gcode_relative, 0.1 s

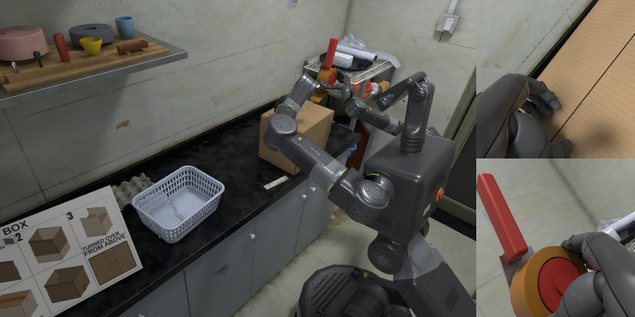R 596 -396 340, 100 7 -1, 6 -89 45, 96, tips 15 -10 123, 20 106 123, 3 106 126, -13 104 122, -28 100 105. L 584 -89 248, 1 0 -100, -96 29 -1, 41, tips 15 -21 124, 21 -78 125, 4 -77 125, -12 -79 122, -28 -80 109. Base. Camera -160 933 934, 58 -56 -60, -69 -73 2

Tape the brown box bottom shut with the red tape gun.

T1 G91 G1 X-0.3 Y4.3 Z2.6 A-2.1 B-0.2 C0.1 S86.0
T2 G91 G1 X0.0 Y0.0 Z0.0 A0.0 B0.0 C0.0 S45.8
